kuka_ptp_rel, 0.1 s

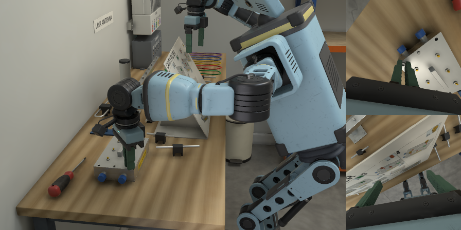R joints 143 4 -79 92 -64 101 -87, 379 52 1134, 0 0 -100, 0 -100 0, 110. L joints 87 104 -63 98 -83 86 -131, 332 634 936, 0 0 -100, 80 -60 0, 9. Torso joints 391. Base. Camera -149 1353 1468, 40 -82 -41, -90 -43 -1

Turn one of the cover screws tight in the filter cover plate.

L: PTP_REL {A1 -0.50, A2 -0.01, A3 0.40, A4 -0.07, A5 0.14, A6 -0.05, A7 -10.80}
L: GRIP(0.4)
